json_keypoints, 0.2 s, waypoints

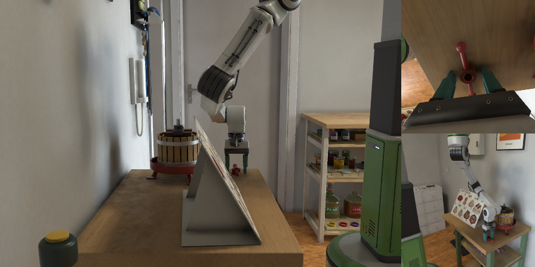R 455 -182 17, 0 -1 -100, 100 -1 0, 59. Base. Camera 573 1255 410, 2 -99 -17, -100 -1 -1
{"arm": {"points": [455.1, -181.9, 136.7, 415.6, -181.9, 16.7, 494.6, -183.0, 16.7]}, "base": [0.0, 0.0, 0.000]}

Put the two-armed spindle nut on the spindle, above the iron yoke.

{"arm": {"points": [455.1, -181.9, 137.5, 435.6, -182.3, 17.5, 474.5, -182.8, 17.5]}, "base": [-0.1, 0.1, 0.000]}
